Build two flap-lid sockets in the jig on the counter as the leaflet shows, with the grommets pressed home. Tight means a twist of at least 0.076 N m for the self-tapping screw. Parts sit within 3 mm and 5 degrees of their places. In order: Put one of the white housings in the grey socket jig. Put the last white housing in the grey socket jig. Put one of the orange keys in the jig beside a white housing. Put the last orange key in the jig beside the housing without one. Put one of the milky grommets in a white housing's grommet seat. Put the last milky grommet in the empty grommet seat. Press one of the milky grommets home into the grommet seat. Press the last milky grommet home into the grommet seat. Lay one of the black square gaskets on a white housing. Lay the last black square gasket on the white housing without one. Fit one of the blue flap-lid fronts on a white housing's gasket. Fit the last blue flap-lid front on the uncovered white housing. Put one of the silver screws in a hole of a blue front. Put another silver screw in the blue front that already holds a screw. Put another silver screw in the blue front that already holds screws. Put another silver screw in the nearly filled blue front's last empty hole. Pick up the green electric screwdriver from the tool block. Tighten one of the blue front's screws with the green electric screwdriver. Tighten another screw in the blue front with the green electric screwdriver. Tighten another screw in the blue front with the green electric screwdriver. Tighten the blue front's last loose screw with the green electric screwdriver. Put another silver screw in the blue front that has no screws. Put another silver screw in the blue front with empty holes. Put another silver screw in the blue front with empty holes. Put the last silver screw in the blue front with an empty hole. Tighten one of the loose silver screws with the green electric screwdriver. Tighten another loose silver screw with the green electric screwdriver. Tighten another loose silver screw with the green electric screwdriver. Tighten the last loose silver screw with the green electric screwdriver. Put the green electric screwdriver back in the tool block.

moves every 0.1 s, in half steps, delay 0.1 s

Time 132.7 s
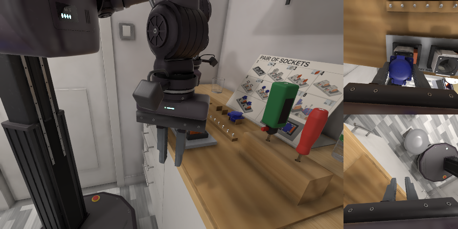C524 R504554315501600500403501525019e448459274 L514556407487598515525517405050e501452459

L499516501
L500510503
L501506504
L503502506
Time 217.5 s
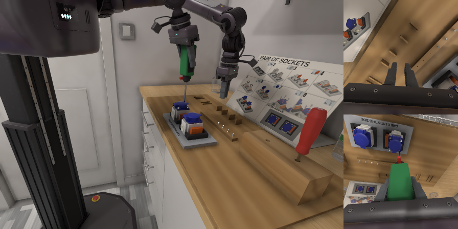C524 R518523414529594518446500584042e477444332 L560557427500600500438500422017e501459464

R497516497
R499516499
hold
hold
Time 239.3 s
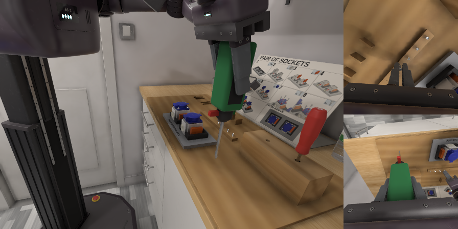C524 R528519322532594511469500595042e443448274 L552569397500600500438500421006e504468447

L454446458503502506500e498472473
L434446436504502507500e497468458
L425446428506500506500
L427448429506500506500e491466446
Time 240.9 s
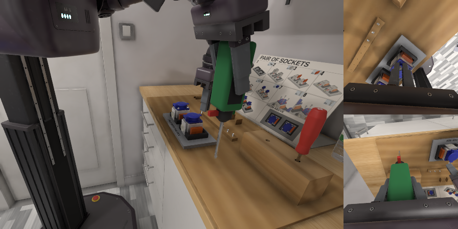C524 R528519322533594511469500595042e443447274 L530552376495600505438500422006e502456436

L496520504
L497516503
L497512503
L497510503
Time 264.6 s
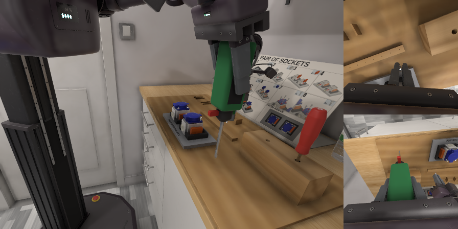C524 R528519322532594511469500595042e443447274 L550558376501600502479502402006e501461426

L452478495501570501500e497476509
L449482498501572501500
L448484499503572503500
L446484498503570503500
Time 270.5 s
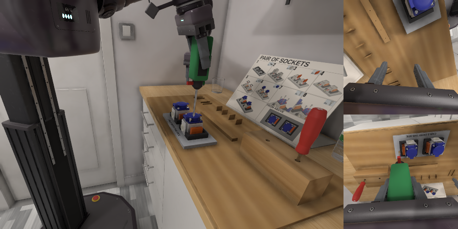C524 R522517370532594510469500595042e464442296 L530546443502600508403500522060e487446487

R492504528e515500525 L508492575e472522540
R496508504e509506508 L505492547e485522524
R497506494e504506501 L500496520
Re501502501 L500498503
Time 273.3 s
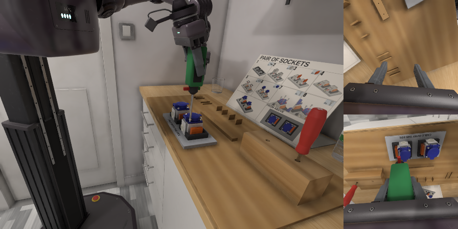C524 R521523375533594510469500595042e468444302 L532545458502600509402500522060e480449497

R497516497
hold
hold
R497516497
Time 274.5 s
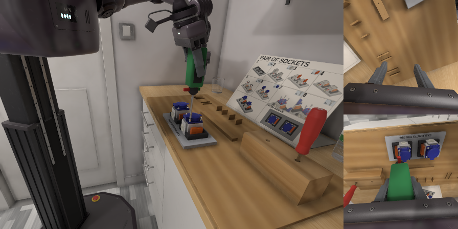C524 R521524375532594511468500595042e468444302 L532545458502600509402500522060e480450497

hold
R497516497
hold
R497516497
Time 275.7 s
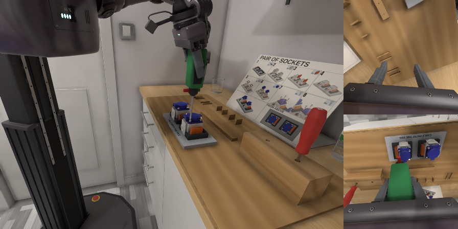C524 R521524375532594511469500595042e468445302 L532545458502600509402500522060e480450497

hold
R496514499 L499498499
hold
hold
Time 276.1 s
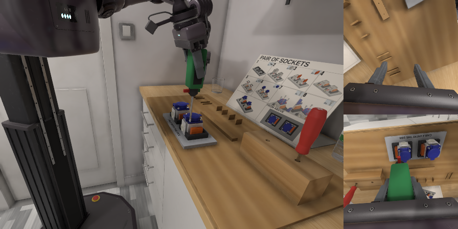C524 R521525375532594511469500595042e468445302 L532545458502600509402500522060e480450497

hold
hold
hold
hold
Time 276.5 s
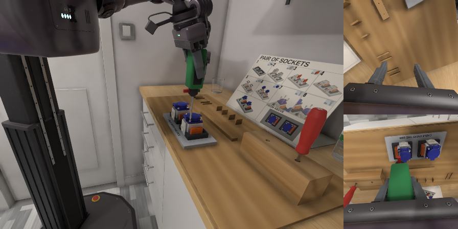C524 R521525375532594511469500595042e468445302 L532545458502600509402500522060e480450497

hold
hold
R497506497
R497502497501502501500
R496500499501490501500
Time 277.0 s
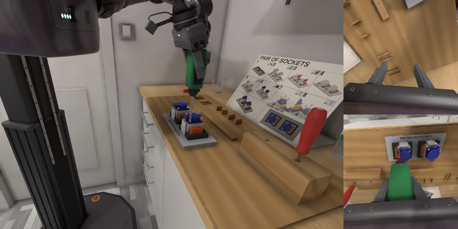C524 R521525375532594512466500594042e468445301 L532545458502600509402500522060e480450497

R496500499500478500500e496496496
R496500499500470500500
R496500499500468500500
R496494499500478500500
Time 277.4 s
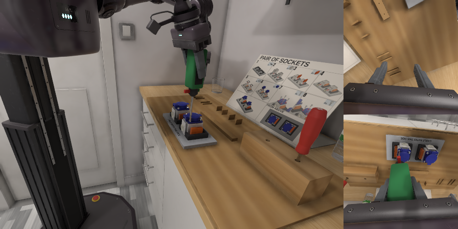C524 R521525375529594517450500587042e467444299 L532545458502600509402500522060e479450497

R496488499500488500500
R497482500500494500500
R497482500500498500500
R496488499
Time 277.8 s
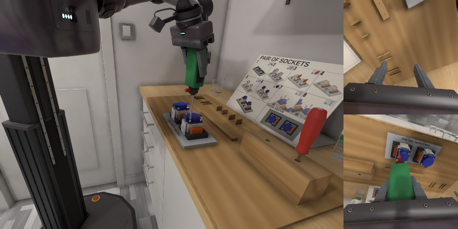C524 R521523375527594521440500580042e466444297 L533545457502600509402500522060e479450497

hold
hold
hold
hold
R497488500
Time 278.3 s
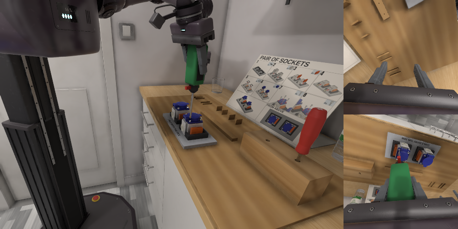C524 R521522375527594521440500580042e465443297 L532545458502600509402500522060e479449497

R499480504500504500500
R504482515500516500500
R513490527500526500500
R516496532500530500500
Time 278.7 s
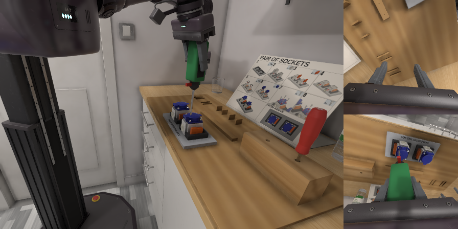C524 R521519377528594519445500583042e466442300 L532545457502600509402500522060e479450497

R517498534501532499500
R516498529500530497500
R512500525500524497500
R504504513501514499500e510500530
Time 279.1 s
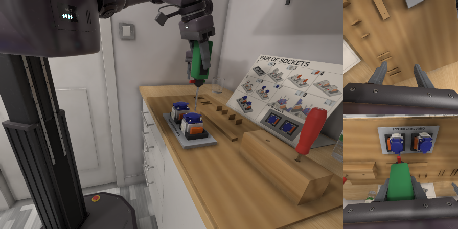C524 R526519385532594512466500594042e471442311 L533545458502600509402500522060e479450497

R499508501e504502513
R497504497
R496502496500500500500
R497502497
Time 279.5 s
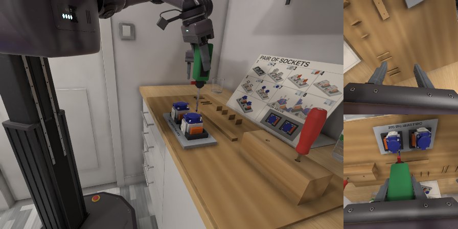C524 R527521387533594510472500596042e473442314 L532545458502600509402500522060e479450497

R496504499
R497506500
R496508499
R496510499
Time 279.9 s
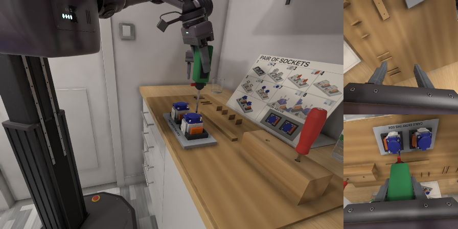C524 R527523387533594510472500596042e473443314 L532545458502600509402500522060e479450497

R497514497
R497516497
hold
hold
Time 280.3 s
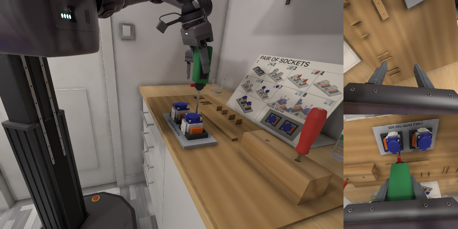C524 R527523387534594510472500596042e473444314 L532545458502600509402500522060e480450497

hold
R497516497
hold
R497516497
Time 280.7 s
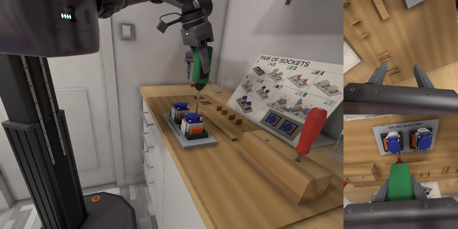C524 R527523387533594510471500596042e473444314 L532545458502600509402500522060e480450497

hold
R497516497
R497516497
R497516497
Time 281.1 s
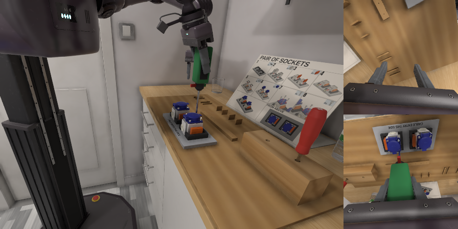C524 R527523387533594510471500596042e473444314 L532545458502600509402500522060e480450497

R497516497
R497516497
R497516497
hold
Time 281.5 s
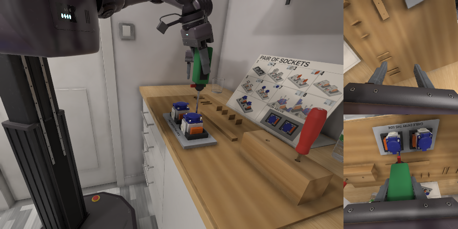C524 R527524387533594510471500596042e473444314 L532545458502600509402500522060e480450497

R497516497
hold
R497516497
R497516497
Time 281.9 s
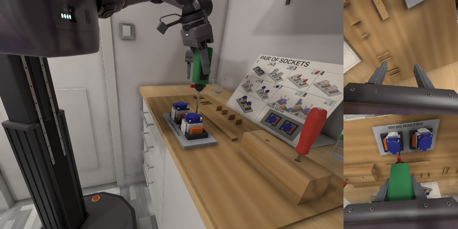C524 R527524387533594510471500596042e473444314 L532545458502600509402500522060e480450497

hold
R497516497
hold
R497516497
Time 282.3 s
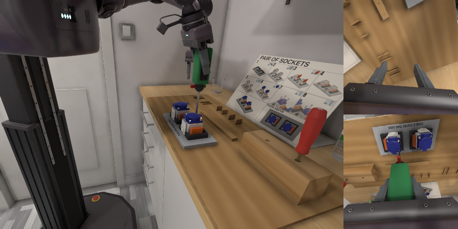C524 R527524387533594510471500596042e473444314 L532545458502600509402500522060e480450497

hold
hold
hold
hold
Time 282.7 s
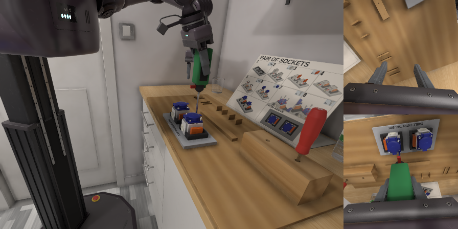C524 R527524387533594510472500596042e474444314 L532545458502600509402500522060e480450497

hold
hold
hold
hold
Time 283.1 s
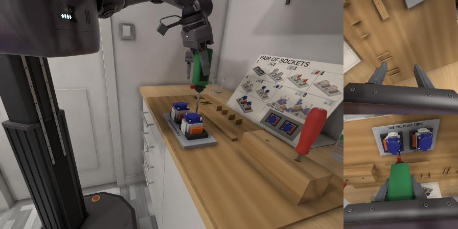C524 R527525387533594510472500596042e474444314 L532545458502600509402500522060e480450497

hold
hold
hold
R497506497
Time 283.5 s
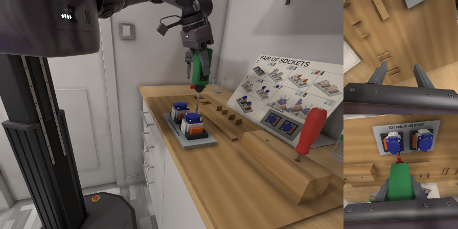C524 R527525387533594511469500595042e474444314 L532545458502600509402500522060e480450497

R497502497501502501500
R497500497501490501500
R496500499501478501500
R496500499500470500500
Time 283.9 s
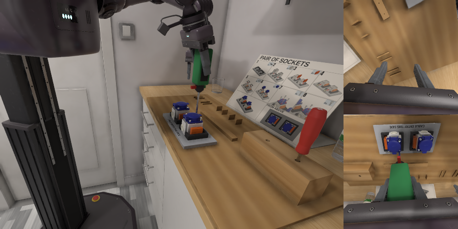C524 R527525387532594513461500592042e473444313 L532545458502600509402500522060e480450497

R494500500500468500500e496498490
R496494499500476500500
R496488499500486500500
R496482499500494500500
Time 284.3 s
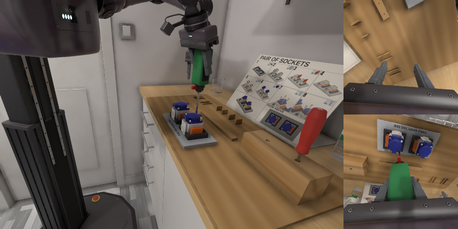C524 R527524387528594520443500582042e472444310 L532545457502600509402500522060e479450497

R496482499
R496488499
hold
hold
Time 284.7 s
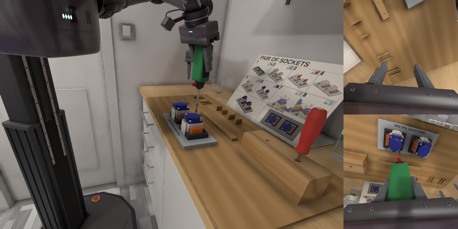C524 R527522387528594520442500582042e471443309 L532545458502600509402500522060e479450497

hold
R499486496500502500500
R498478490500508500500
R504482476500520500500
R508492466500532500500
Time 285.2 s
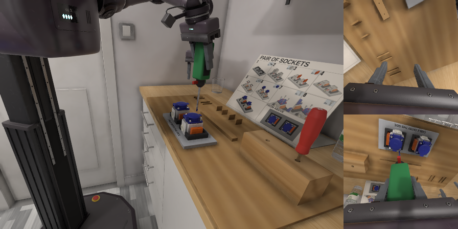C524 R527520386528594519445500583042e471442309 L533545458502600509402500522060e479450497

R511496460500536500500
R509500462500532500500
R504506476500520500500e501500501
R498512490500508497500
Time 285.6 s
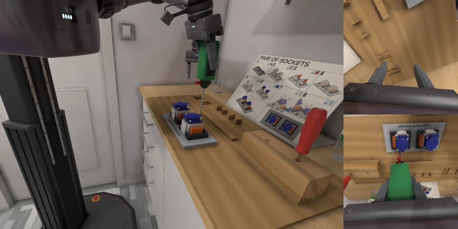C524 R530519378532594512467500594042e470442307 L532545457502600509402500522060e479450497

hold
R496502499500500500500
R497500497
R497504497
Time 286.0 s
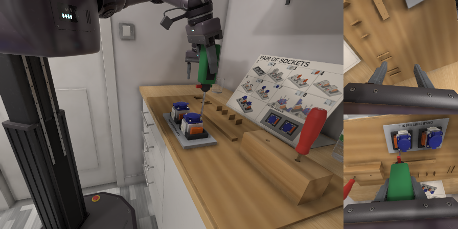C524 R530521378533594510470500595042e470443307 L532545458502600509402500522060e479449497

R496508499
R496510499
R497510497
R497514497
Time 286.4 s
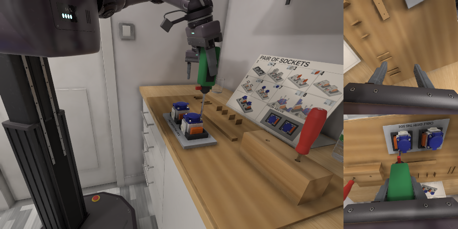C524 R530523378533594510470500595042e471443307 L532545457502600509402500522060e479449497

R499516499
hold
hold
hold
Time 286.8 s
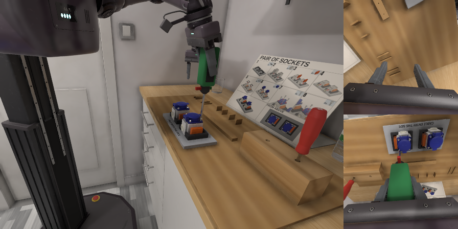C524 R530523378533594510470500595042e471444308 L532545458502600509402500522060e480449497

R497516497
hold
hold
hold
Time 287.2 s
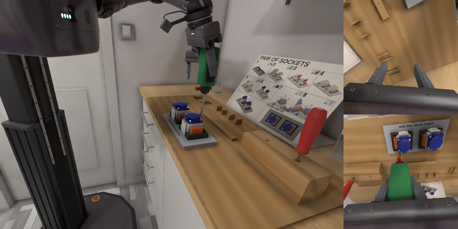C524 R530523378533594510470500595042e471444308 L532545458502600509402500522060e480449497

R499516496
hold
R497516497
hold
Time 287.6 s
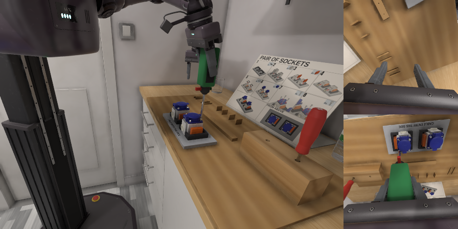C524 R530524378533594511469500595042e471444307 L532545458502600509402500522060e480449497

hold
R499516499
hold
R497516497
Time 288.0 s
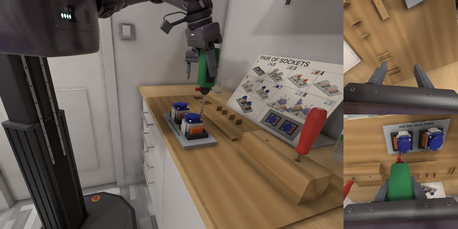C524 R530524378533594510469500595042e471444308 L532545458502600509402500522060e480449497

hold
hold
hold
R497516497
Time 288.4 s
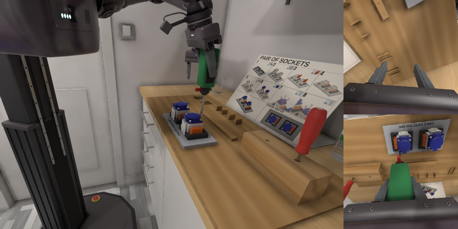C524 R530524378533594510469500595042e471444307 L532545458502600509402500522060e480449497

hold
hold
hold
R499516499
